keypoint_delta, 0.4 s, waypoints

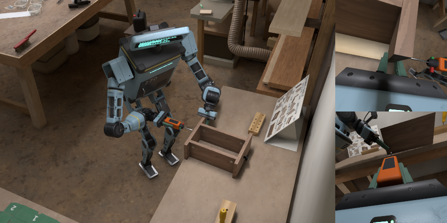R -40 1524 1533, 87 -2 -49, -49 2 -87, 42. L 146 1493 1448, -30 79 -54, -87 0 49, 18. Base. Camera 2312, -3 68 73, 100 5 0

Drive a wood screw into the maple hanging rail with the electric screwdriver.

R502499500495499492504499508 L499499502519500491488500509 B500500500
